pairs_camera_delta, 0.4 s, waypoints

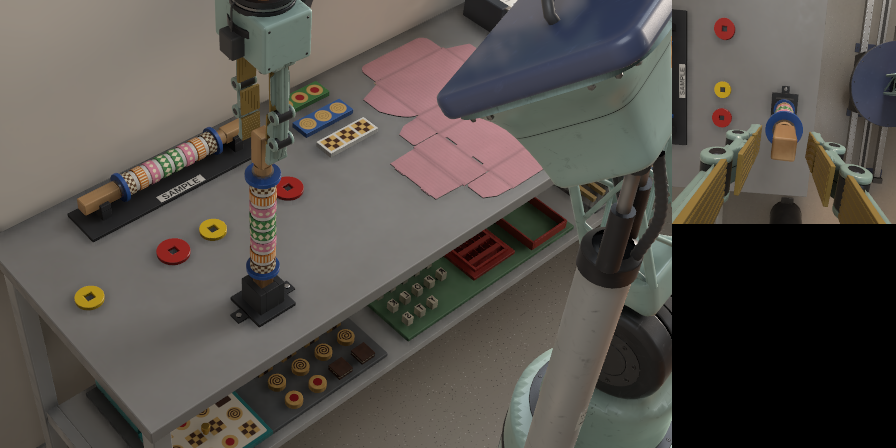R -108 -131 1650, -5 70 71, 61 58 -53, 55. Base. Camera 1463, 4 -70 -71

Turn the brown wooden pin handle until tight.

position x=+2 y=-24 z=-25 | base forward=+0 left=+0 turn_left=+0.0
